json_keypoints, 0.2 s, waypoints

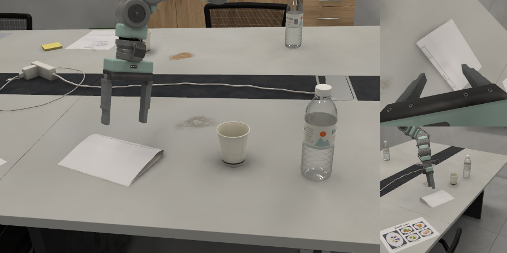R 559 -204 827, 30 -11 -95, 69 -66 29, 92. Camera 1445 146 1289, -86 -18 -47, -18 98 -6
{"arm": {"points": [523.4, -191.1, 941.3, 520.1, -167.0, 811.1, 597.5, -241.5, 843.8]}}

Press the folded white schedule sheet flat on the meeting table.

{"arm": {"points": [538.5, -198.1, 946.5, 531.9, -144.2, 821.3, 579.8, -264.1, 834.5]}}
